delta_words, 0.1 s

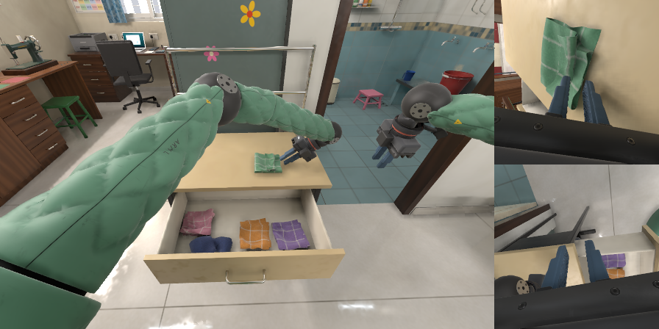R 414 394 495, -1 98 20, 3 20 -98, 25. L 158 535 679, -75 66 3, 66 75 -3, 19. Base. Head 0 39. Camera 1366, 0 64 77, 100 1 0

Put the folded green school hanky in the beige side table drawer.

R right 0 L right 12 up 8 near 1 tipright 3
